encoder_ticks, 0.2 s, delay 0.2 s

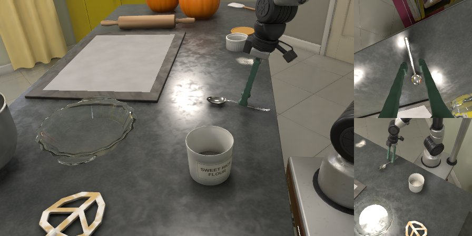R joints 35 -3 -15 138 14 35 -48, 277 -229 39, 22 -4 -97, 22 97 1, 32. Torso joints 107. Camera 334 570 520, 15 -81 -57, -99 -13 -7
2450,2011,1880,3619,2209,2448,1501,32,107

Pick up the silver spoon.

2451,2022,1880,3619,2209,2440,1495,27,107
